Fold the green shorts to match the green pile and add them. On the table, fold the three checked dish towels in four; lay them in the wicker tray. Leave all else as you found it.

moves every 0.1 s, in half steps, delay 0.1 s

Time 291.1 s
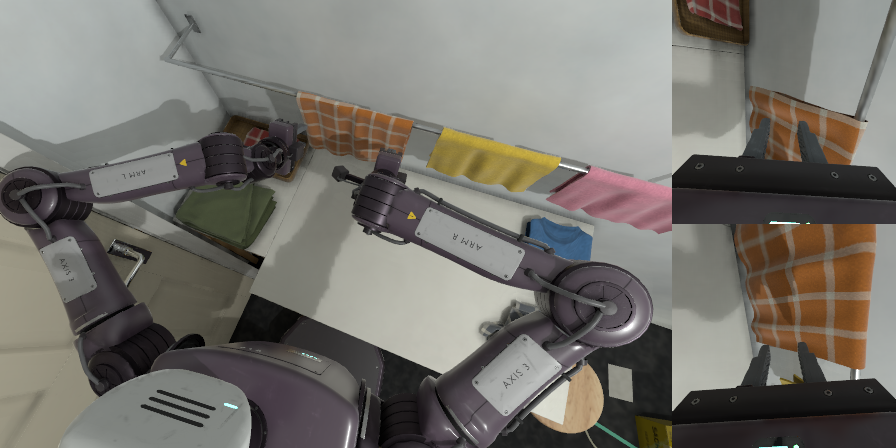C571 R519660343520562576524422558035e568601255 L467660365530562572523422558035e374602299

R500454497e497458503 L500456497e503458503
R500454497e497458503 L500456497e503458503
R500456497e497460503 L500454497e503458503
R500456497e497460503 L500456497e503460503
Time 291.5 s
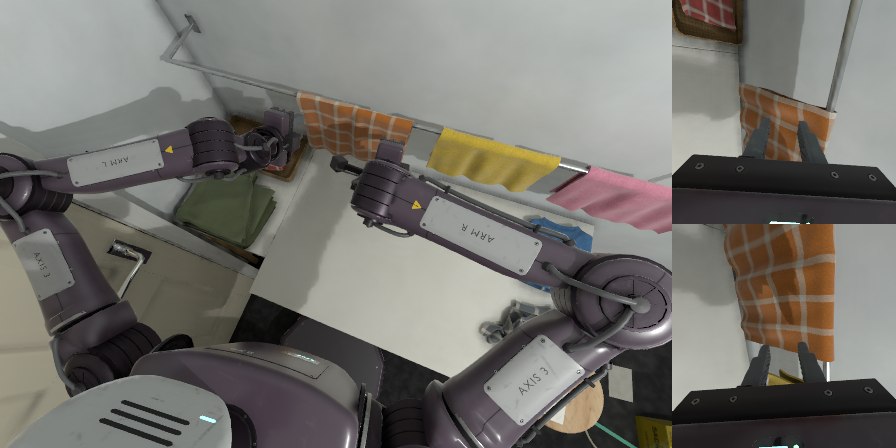C571 R519651343520562576524422558035e568591255 L467651365530562572523422558035e374592299

R500454497e497460503 L500454497e503460503
R500456497e497460503 L500456497e503458503
R500458497e499462504 L500458497e503458503
R500460497e499462504 L500458497e503460503
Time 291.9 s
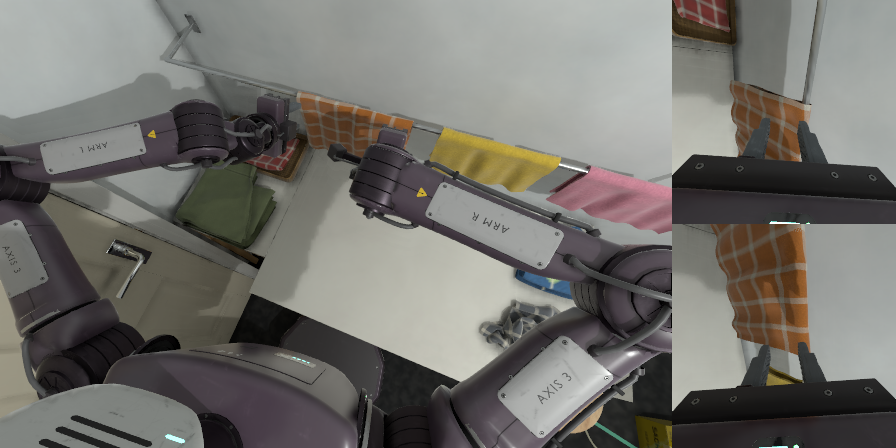C571 R519641344520562576524422558035e568582255 L467641365530562572523422558035e374583299

R500464497e499462504 L500464497e503462503
R498472496e498468506 L500472497e505468504
R498480496e499480504 L500480497e503480503
R500488497e497492503 L500488497e503492503
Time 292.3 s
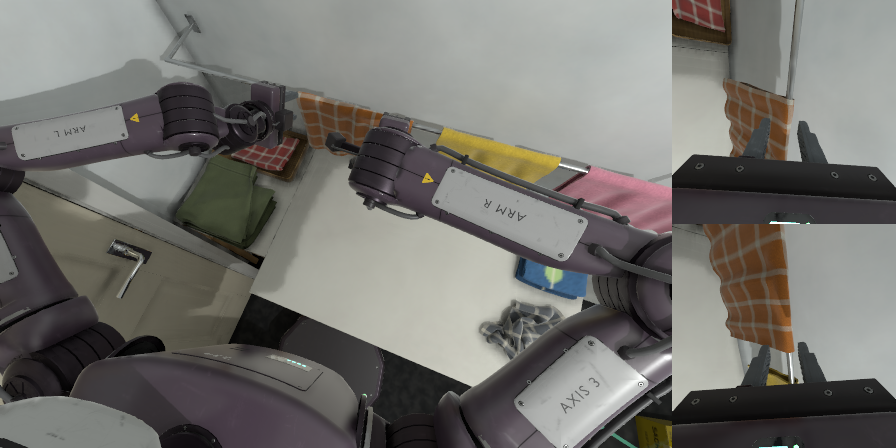C571 R519634344520562576524422558035e568573256 L467634365530562572523422558035e374574299

Le504496501
hold
hold
hold
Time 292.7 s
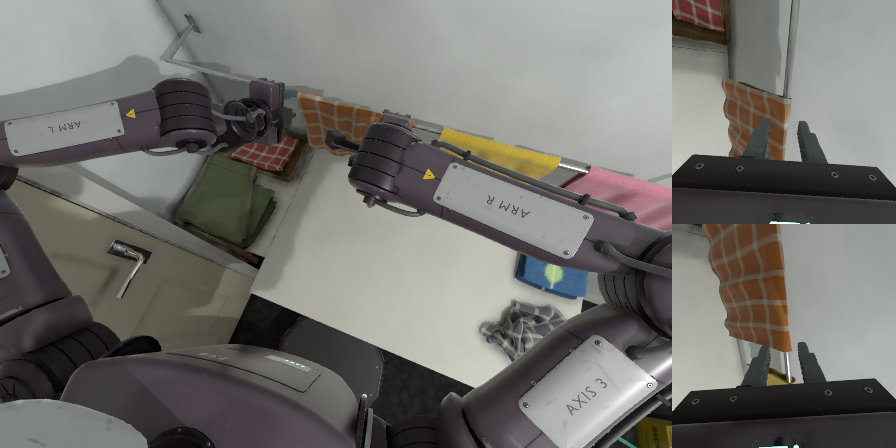C571 R519633344520562576524422558035e568572256 L467633365530562572523422558035e374572299

R502498501496500502500 L501502498507500498500
R505500507488500505500 L503508503512500495500
R505502512481500507500 L505512504518500492500
R505502515476500509500 L507514504524502491500
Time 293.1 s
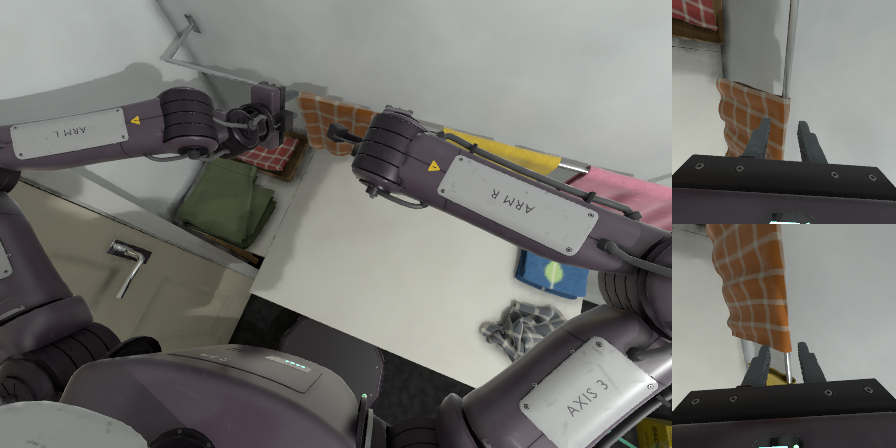C571 R520633345519567572526426563035e568572256 L468634366531557576521418553035e374574299

R507502517475500510500 L506516505524500491500
R508502515475500510500 L507514504522500490500
R508500515475500510500 L507512504522500490500
R508500515477500512500 L506514502524500491500
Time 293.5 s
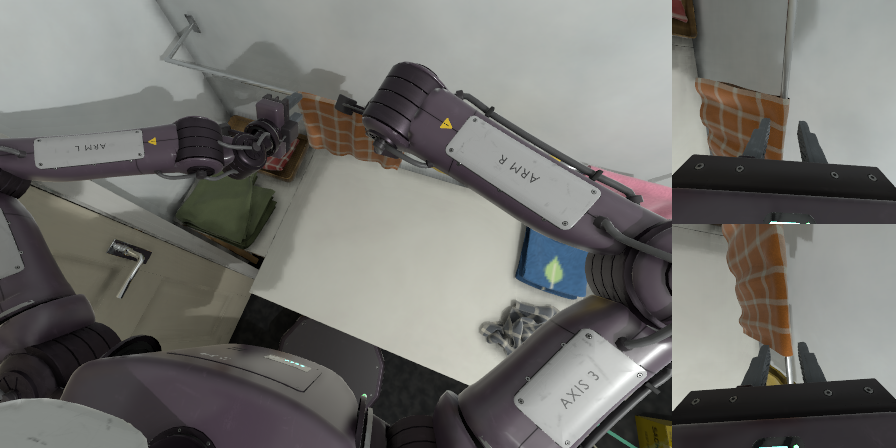C571 R522634349513581557531442575035e566572258 L469638367535541584515409538035e372579300

R509500514475500510500e470484519 L507514501525502490500
R508500512476500509500e463476521 L507514501522502490500e516514512
R504498511483500507500e467482519 L504508501518500492500e518516513
R503500505488500505500e474490515 L500504500514500493500e521510513
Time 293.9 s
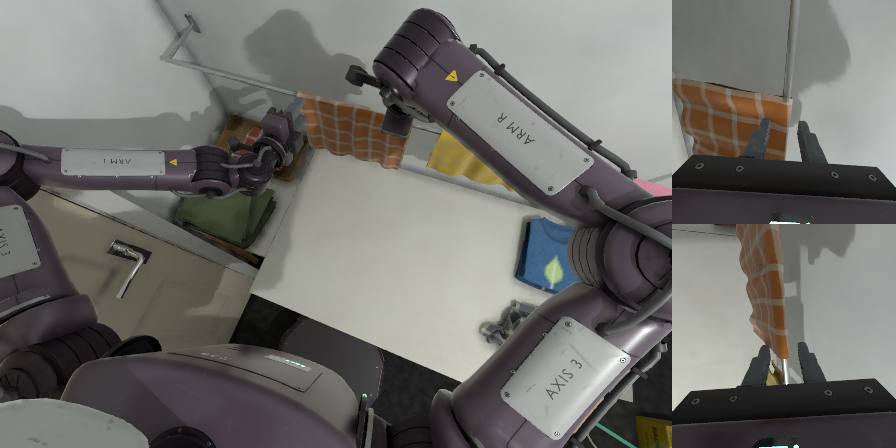C571 R523634353506591542535459584035e561569262 L470641369537524590509403522035e373582301

L501500498
hold
hold
hold
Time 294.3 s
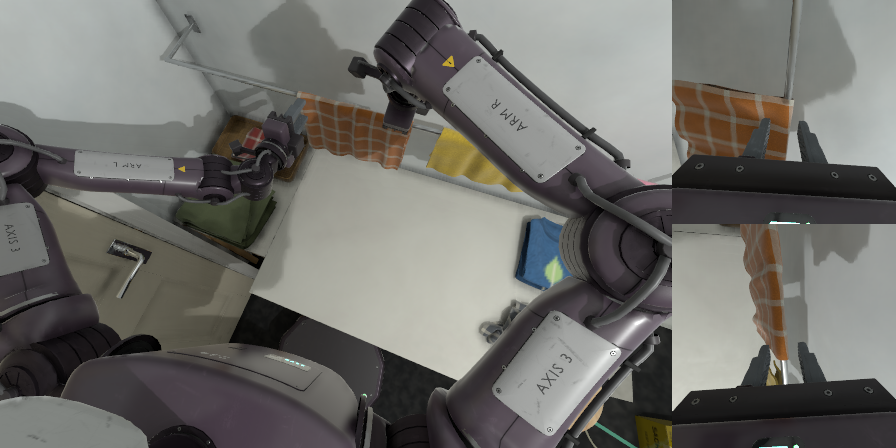C571 R524634354505592538535463586035e558567263 L471642369537519591507402518035e375583303

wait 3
L498498499
R500498497
hold
hold
